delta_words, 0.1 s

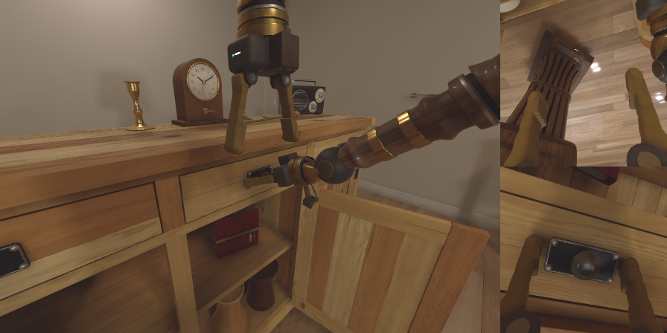R 37 208 497, -60 41 69, -76 0 -66, 99. L 23 55 277, 5 100 -6, 76 0 65, 100. Camera 590, 0 33 94, 100 0 0

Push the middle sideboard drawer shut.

R left 4 away 5 tipaway 0 open 1 L left 1 down 1 away 2 tipaway 0
